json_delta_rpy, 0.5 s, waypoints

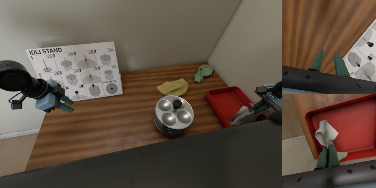R 290 -573 114, -3 1 -100, 100 -1 -3, 5. L 457 241 144, 5 -25 -97, 99 16 1, 30. Base. Camera 156 -14 562, 58 -12 -80, -20 -98 0

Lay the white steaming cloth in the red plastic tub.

{"right": {"position": {"x": 52.7, "y": -1.3, "z": -40.2}, "rotation": {"roll": -0.2, "pitch": 8.3, "yaw": 0.1}, "grip": 0.06}, "left": {"position": {"x": 0.1, "y": -0.2, "z": -0.2}}, "base": {"forward": 0.0, "left": 0.2, "turn_left": 0.0}}
